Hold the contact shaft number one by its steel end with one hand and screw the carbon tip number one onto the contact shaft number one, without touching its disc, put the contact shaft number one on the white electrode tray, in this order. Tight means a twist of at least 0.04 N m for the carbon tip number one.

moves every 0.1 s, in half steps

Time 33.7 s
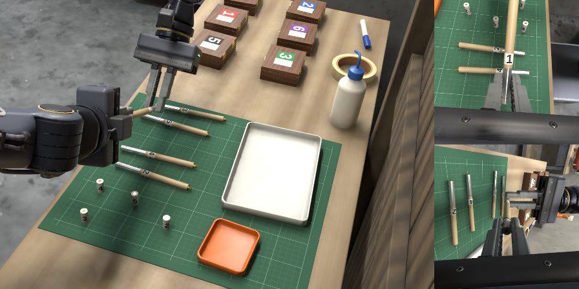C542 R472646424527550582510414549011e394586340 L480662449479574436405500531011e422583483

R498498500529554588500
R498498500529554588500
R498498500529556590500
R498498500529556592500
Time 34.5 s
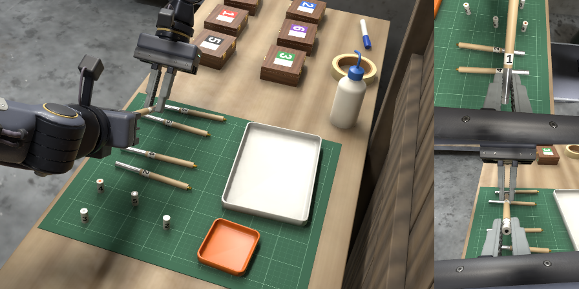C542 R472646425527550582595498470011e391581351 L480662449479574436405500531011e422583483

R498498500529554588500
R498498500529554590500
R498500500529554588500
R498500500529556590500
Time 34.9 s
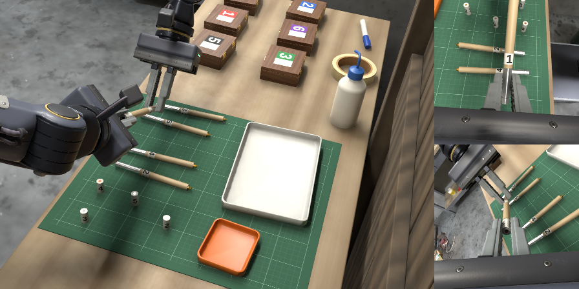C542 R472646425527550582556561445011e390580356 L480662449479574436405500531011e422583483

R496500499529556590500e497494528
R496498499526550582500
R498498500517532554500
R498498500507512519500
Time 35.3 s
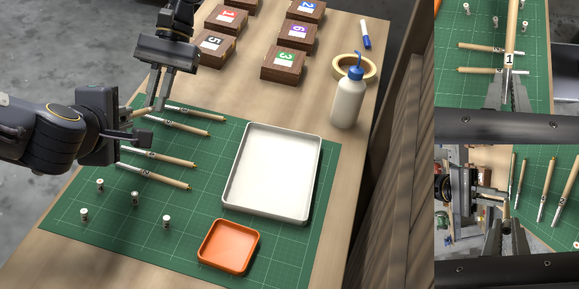C542 R472646425527550582504585447011e390579360 L480662449479574436405500531011e422583483

hold
R496498499500500500500
hold
hold
R498498500500500500510
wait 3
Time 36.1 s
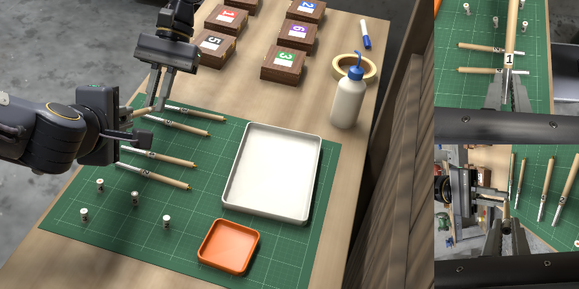C542 R472646425527550582503585447011e390579360 L480662449479574436405500531011e422583483

hold
hold
R498498498499496494500
R498500498488478461500
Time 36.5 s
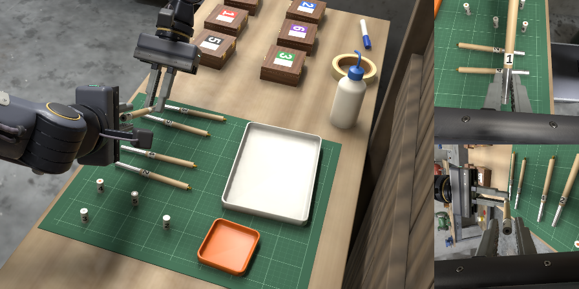C542 R472646425527550582505585447021e390579360 L480662449479574436405500531011e422583483

R496500497478458429500
R496498497471446412500
R498498498471446410500
R498498500471446410500
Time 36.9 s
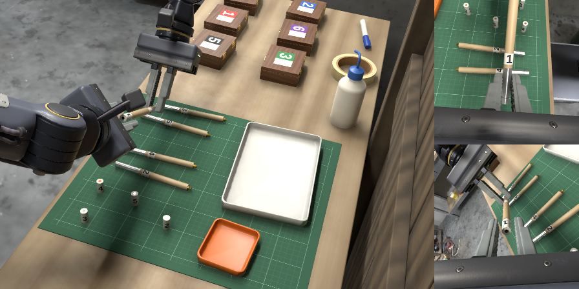C542 R472646425527550582566553446021e390579356 L480662449479574436405500531011e422583483

R496498499471444410500
R496498499471444408500
R498498498473446410500
R498498498471446410500
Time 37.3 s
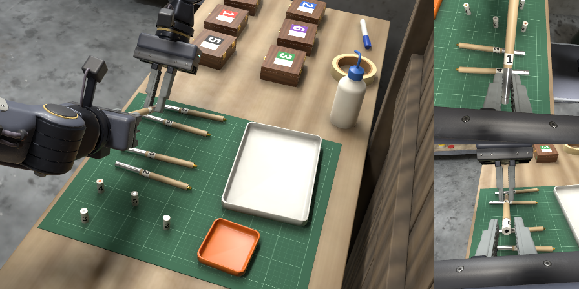C542 R472646425527550582596487476021e391581351 L480662449479574436405500531011e422583483

R498498500471446410500
R496498499471446410500
R496498497471444410500e505510481
R496498497471446410500
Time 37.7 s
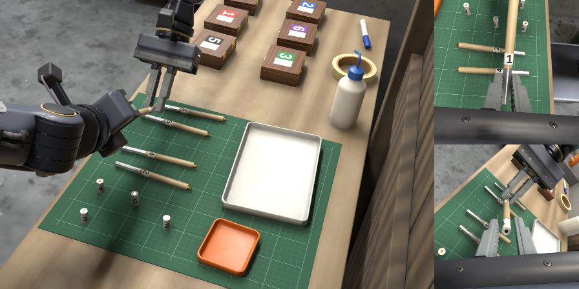C542 R472646425527550582567429521021e392583346 L480662449479574436405500531011e422583483

R498500500471446410500
R498500500471444410500
R498498500471446412500
R496496497471446410500
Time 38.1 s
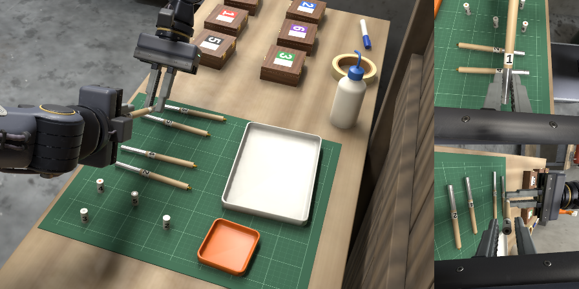C542 R472646425527550582497415553021e394586341 L480662449479574436405500531011e422583483

R496498497471446410500
R496500497471444408500
R498498500471444410500
R498498500471446410500
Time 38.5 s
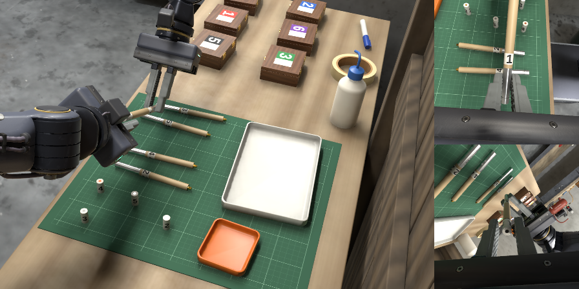C542 R472646425527550582428453552021e395591335 L480662449479574436405500531011e422583483

R498498500471446410500
R496498497471446410500
R496498497471446410500
R496500499471444408500
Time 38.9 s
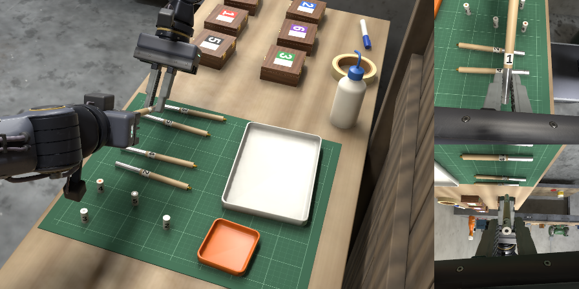C542 R472646424527550582404511525021e397596329 L480662449479574436405500531011e422583483

R498498500471444410500
R498498500471446410500
R498498500471446410500e509528483
R498498500471446410500
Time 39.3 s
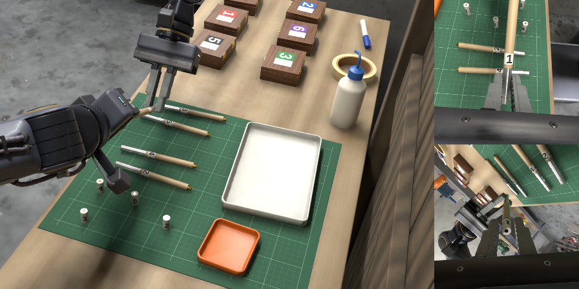C542 R472646425527550582431570480021e399602324 L480662449479574436405500531011e422583483

R498498500471446410500
R496498497471446410500
R496500497474448414500
R498498500485468447500
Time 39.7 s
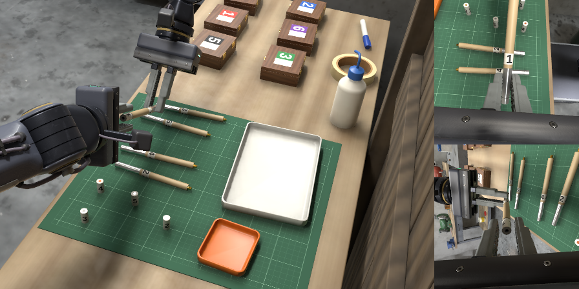C542 R472646425527550582510584446021e402610320 L480662449479574436405500531011e422583483

hold
R496498499498498498500
hold
R498498500
R498498500500500500492
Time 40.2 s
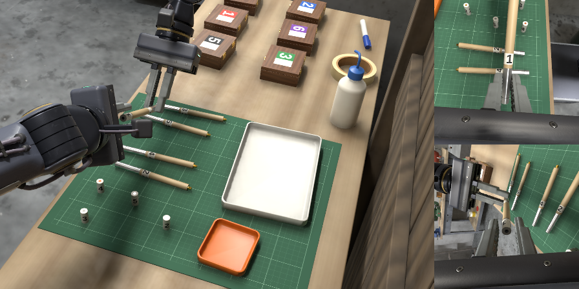C542 R472646425527550582519581444021e402611320 L480662449479574436405500531011e422583483

hold
hold
hold
hold
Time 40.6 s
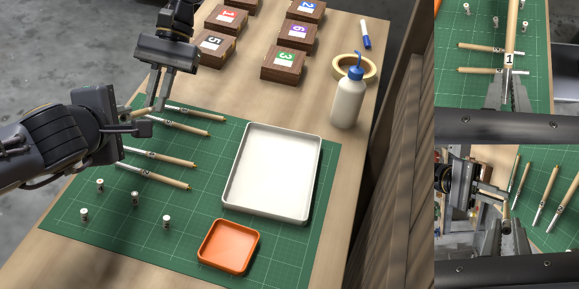C542 R472646424527550582519581444013e402611320 L480662449479574436405500531011e422583483

R498498500500500500495
hold
hold
R496498499503504507500
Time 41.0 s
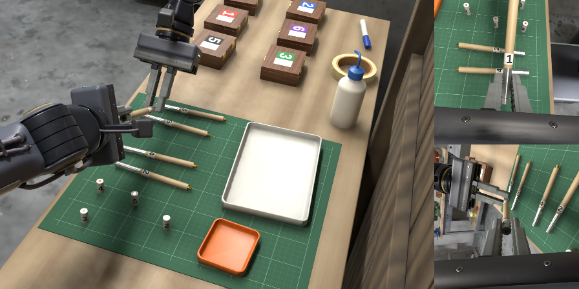C542 R472646425527550582519581444011e402611320 L480662449479574436405500531011e422584483

R496498499512522537496
R498498500523542569500
R498498500528552586500
R498498500529554588500
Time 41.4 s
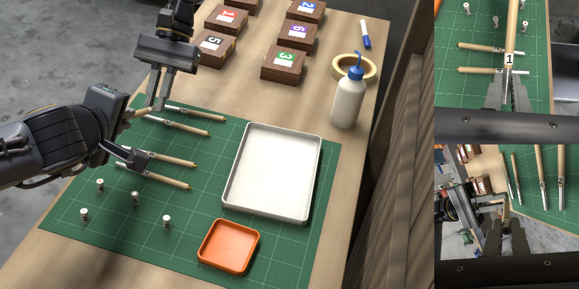C542 R472646425527550582462584461011e401606322 L480662449479574436405500531011e422583483

R498498500529556590500
R498498500529556592500
R496498499529554590500
R498498500529554590500e489464527
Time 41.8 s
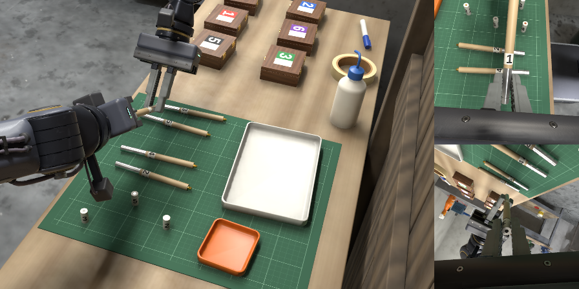C542 R472646425527550583409542504011e398599326 L480662449479574436405500531011e422584483

R498498500527554588500
R498498500529556590500
R496500499529554590500
R498498500529554592500
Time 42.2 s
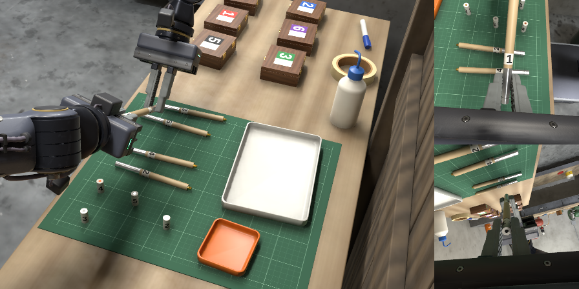C542 R472646425527550582413475543011e396593332 L480662449479574436405500531011e422583483

R498498500529554590500
R498498500529556590500
R496500499529554588500
R498498500529554590500
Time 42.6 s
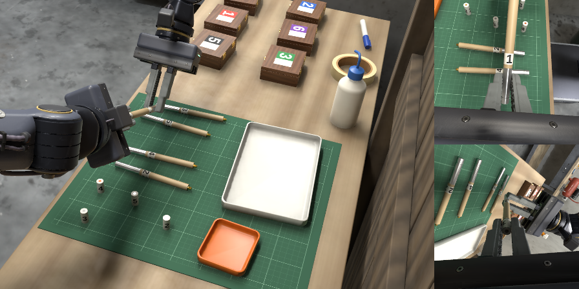C542 R472646425527550582470423556011e394588338 L480662449479574436405500531011e422583483

R498498500529554590500
R498498500529556590500
R498500500529554588500
R498498500529556590500
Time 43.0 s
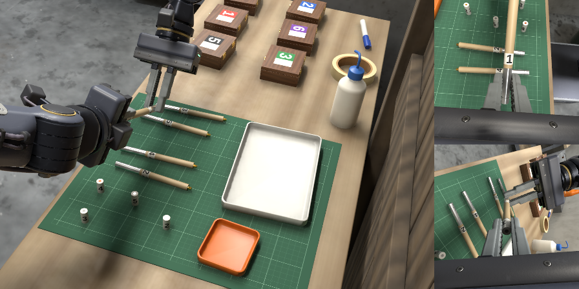C542 R472646425527550582547418534011e393584344 L480662449479574436405500531011e422583483

R498498500529554590500
R496498499529554588500
R498500500529554590500
R498498500529554590500
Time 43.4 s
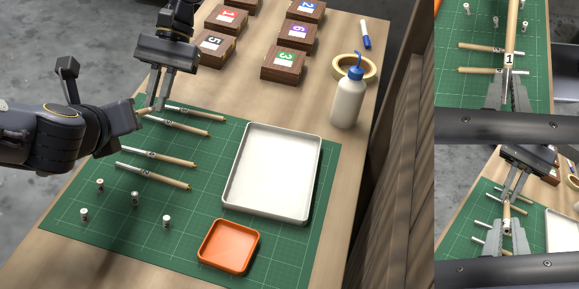C542 R472646425526550582593465492011e392582349 L480662449479574436405500531011e422583483

R498498500529556590500
R496498499529556588500
R496498499529554588500
R498500500529554590500
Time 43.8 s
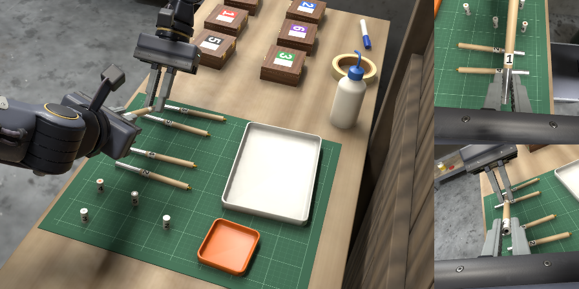C542 R472646425527550582583532454011e391580354 L480662449479574436405500531011e422583483

R498500500529554590500
R498500500529556592500
R498498500529556592500
R498498500526550582500
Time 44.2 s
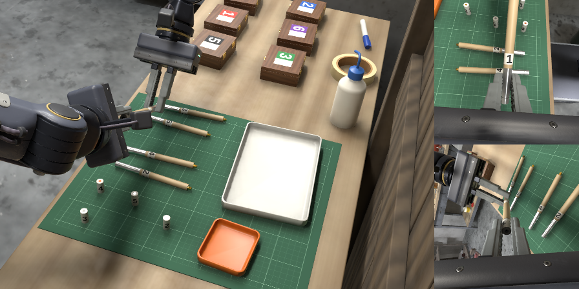C542 R472646425527550582522580444011e390579358 L480662449479574436405500531011e422583483

R498498500517534554500
R496498499507512519500
hold
R498500498500500500500
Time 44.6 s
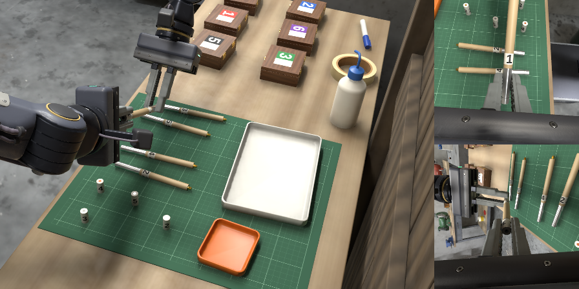C542 R472646425527550582503585447011e390579360 L480662449479574436405500531011e422583483

hold
R498498500500500500510
hold
hold
hold
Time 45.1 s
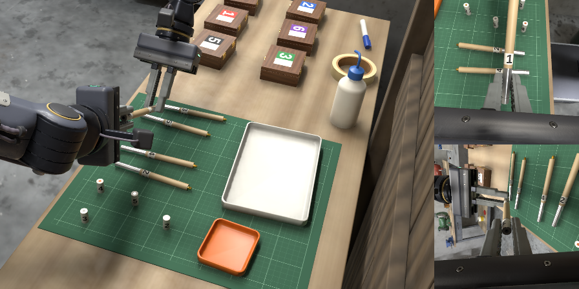C542 R472646425527550582503585447020e390579360 L480662449479574436405500531011e422583483

hold
hold
R496500497499496494500
R496500497488478463500
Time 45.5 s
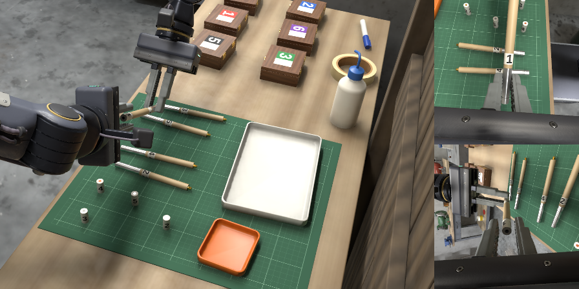C542 R472647425527550582509584446021e390579360 L480662449479574436405500531011e422583483

R498498498478458429500e501504492
R498496500473448412500
R498498500471444408500
R496498497471446410500
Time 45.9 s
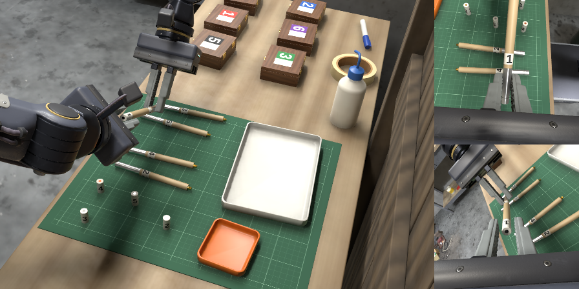C542 R472646425527550582573546449021e390580357 L480662449479574436405500531011e422583483

R496498497471446410500
R498498498471446410500
R498500500471444408500
R498500500471446410500
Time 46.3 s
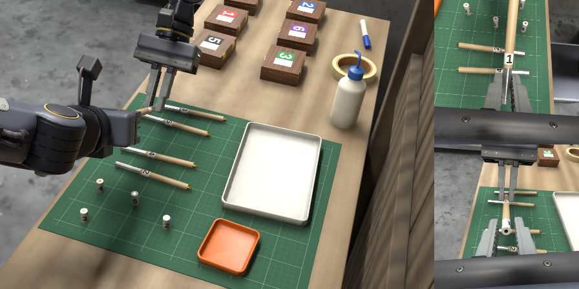C542 R473646425527550582596479482021e391581352 L480662449479574436405500531011e422583483

R496498499471446410500
R496498497471444410500
R496498497471446412500
R498498498471446410500
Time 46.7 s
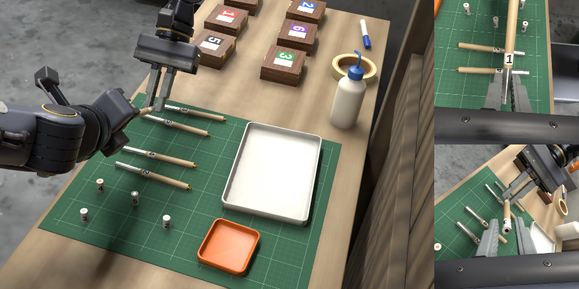C542 R472646425527550582568430520021e392583347 L480662449479574436405500531011e422583483

R496498499471444408500
R498498500471444410500
R498498500471446410500
R498498500471444408500
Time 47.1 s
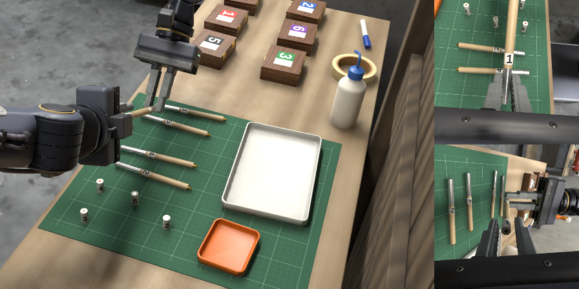C542 R473646425527550582497415552021e394586341 L480662449479574436405500531011e422583483

R496498497471446410500
R496498497471446410500
R496498497471446408500
R498500500471444408500e510520479
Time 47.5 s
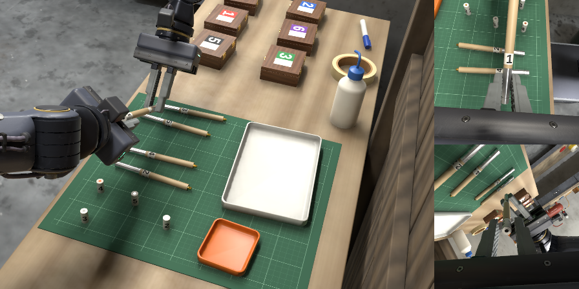C542 R472646425527550582422460549021e395591335 L480662449479574436405500531011e422583483

R498498500471444410500
R498498500469446409500
R498498498471446410500
R496498499471444410500
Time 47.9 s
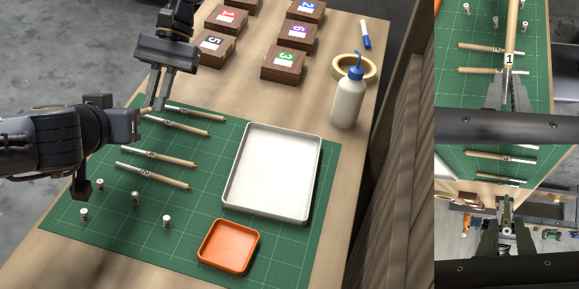C542 R472646425527550582405528514021e397595330 L480662449479574436405500531011e422583483

R496498497471444408500
R498498500471446408500
R498498500471446410500
R496498499473446412500
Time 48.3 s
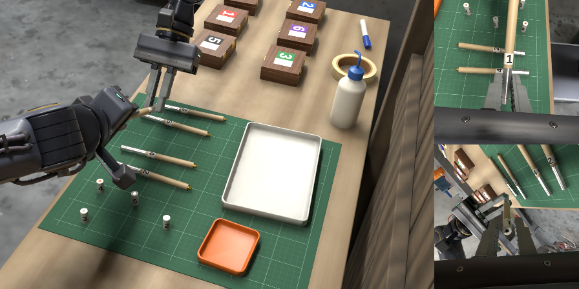C542 R472646425527550582446579469021e399602325 L480662449479574436405500531011e422583483

R496498497471446410500
R498500498471446410500
R498500500474448414500
R498498500485468447500
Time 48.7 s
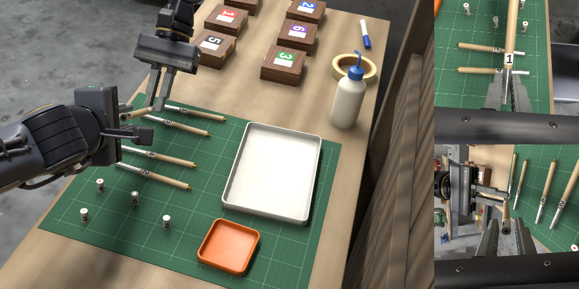C542 R472646425527550582509584446021e402610321 L480662449479574436405500531011e422583483

hold
hold
hold
R498500500500500500492
hold
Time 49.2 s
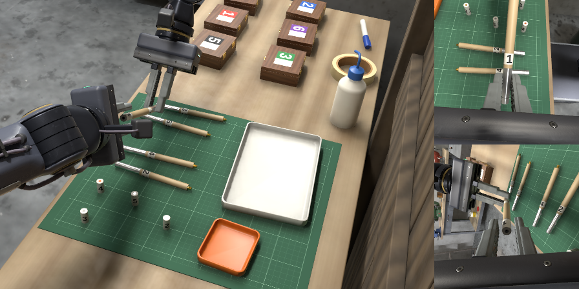C542 R472646425527550582519581445021e402611320 L480662449479574436405500531011e422583483

hold
R496498499500500500494
hold
hold
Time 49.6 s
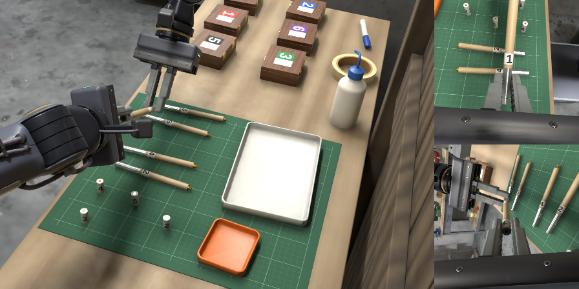C542 R472646425527550582519581445011e402611320 L480662449479574436405500531011e422583483

R498498500503504507500
R498498500512522537496
R498498500522542571500
R496496499527552588500
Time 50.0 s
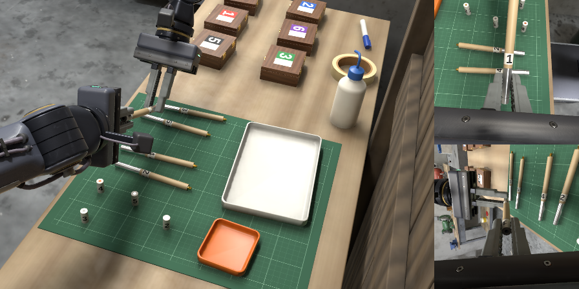C542 R473647425527550582489587451011e401608322 L480662449479574436405500531011e422583483

R496498499529554590500
R496498499529556590500
R498498500529556590500
R498498500529554588500
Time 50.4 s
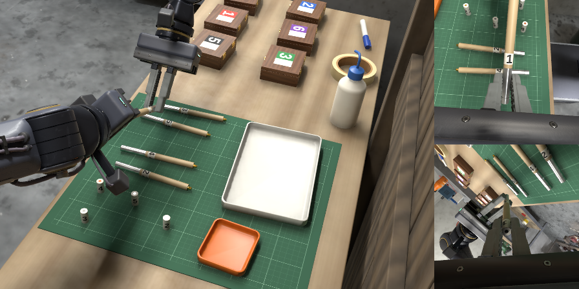C542 R472646425527550582424563487011e399601326 L480662449479574436405500531011e422583483

R498498498529554590500
R498498498527554588500
R498498500529556592500
R496498499529554590500
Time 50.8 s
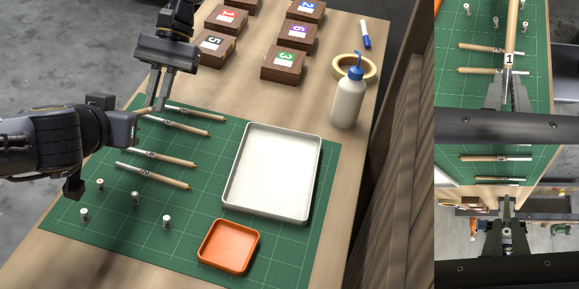C542 R472647425527550582405500531011e397594331 L480662449479574436405500531011e422583483

R498498500529554588500
R498498500529554590500
R498498500529556592500
R498498498529556590500
